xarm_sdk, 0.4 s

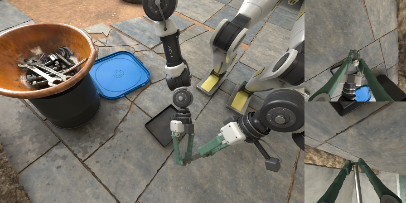R 571 13 113, 62 56 -55, -78 54 -32, 23. L 542 48 253, 25 -18 -95, 77 -56 31, 23. Camera 792 -37 747, -47 -29 -83, -62 78 8
right.set_servo_cartesian([571.0, 13.4, 113.4, -149.9, 50.5, -100.8])
right.set_gripper_position(156)
left.set_servo_cartesian([542.1, 47.8, 253.4, 161.8, -0.1, 54.3])
left.set_gripper_position(155)

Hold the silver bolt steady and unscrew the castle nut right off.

right.set_servo_cartesian([574.6, 14.3, 114.8, -148.6, 51.0, -99.4])
right.set_gripper_position(3)
left.set_servo_cartesian([541.4, 43.3, 253.7, 161.4, 0.2, 54.6])
left.set_gripper_position(0)
